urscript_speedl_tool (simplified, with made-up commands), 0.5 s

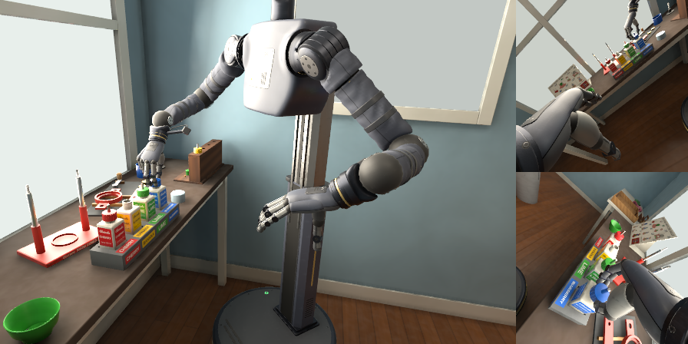R -347 430 1092, 0 100 0, -20 0 -98, 30, tips 11 24 124, 24 68 125, 7 70 125, -10 43 56, -22 42 51. L 82 347 602, -25 96 8, 92 26 -29, 96, tips 15 12 123, 21 -106 124, 4 -106 125, -13 -107 122, -28 -104 102. Base. Camera 1362, 1 33 94, 100 -4 0

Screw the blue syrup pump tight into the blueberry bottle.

right: speedl(in_tool([0.000, 0.002, 0.000, 0.00, 0.00, 0.05]), a=5)
right: rq_move(216)
right: set_thumb([0.005, 0.002, 0.000])
right: set_index([0.000, 0.000, 0.000])
right: set_middle([0.000, 0.000, 0.000])
right: set_ring([0.000, 0.000, 0.000])
right: set_little([0.000, 0.000, 0.000])
left: speedl(in_tool([0.000, 0.000, 0.000, 0.00, 0.00, 0.00]), a=5)
left: rq_move(0)
left: set_thumb([0.000, 0.000, 0.000])
left: set_index([0.000, 0.000, 0.000])
left: set_middle([0.000, 0.000, 0.000])
left: set_ring([0.000, 0.000, 0.000])
left: set_little([0.000, 0.000, 0.000])
set_base([0.000, 0.000, 0.000])
